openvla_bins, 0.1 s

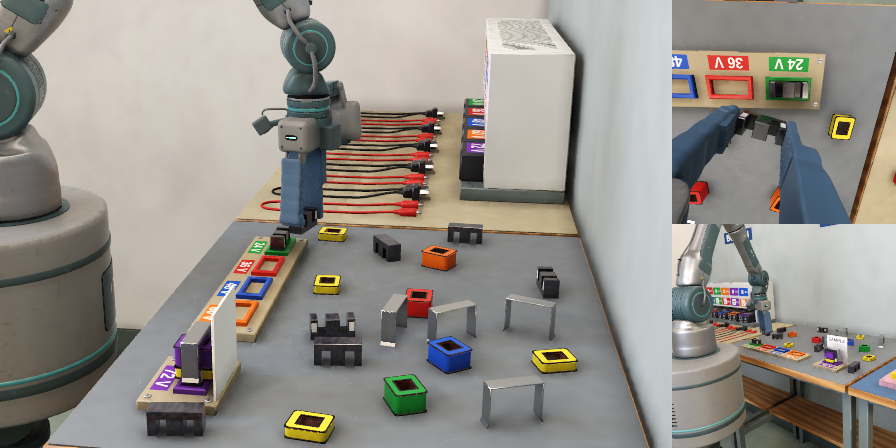R -38 -20 1437, 1 95 30, 40 -28 87, 54. Camera 481, 0 -96 -29

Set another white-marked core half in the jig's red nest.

117 134 120 128 116 124 85
